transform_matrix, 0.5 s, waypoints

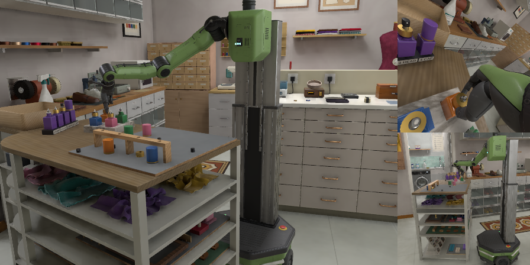R 415 -633 971, 0 0 -100, -69 -72 -1, 19, tips 14 23 124, 16 70 126, 6 45 70, -10 42 61. Base. Camera 1714 593 1260, -86 -46 -24, -46 89 -2
matrix: 0.723 -0.691 0.005 0.415 -0.691 -0.723 0.004 -0.633 0.000 -0.006 -1.000 0.971; gripper: 0.019; thumb: 0.014 0.023 0.124; index: 0.016 0.070 0.126; middle: 0.006 0.045 0.070; ring: -0.010 0.042 0.061
base: 0.000 0.000 0.000

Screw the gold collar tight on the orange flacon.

matrix: 0.722 -0.692 0.002 0.415 -0.692 -0.722 0.003 -0.633 -0.001 -0.004 -1.000 0.970; gripper: 0.000; thumb: 0.002 0.038 0.123; index: 0.029 0.056 0.124; ring: -0.010 0.042 0.060
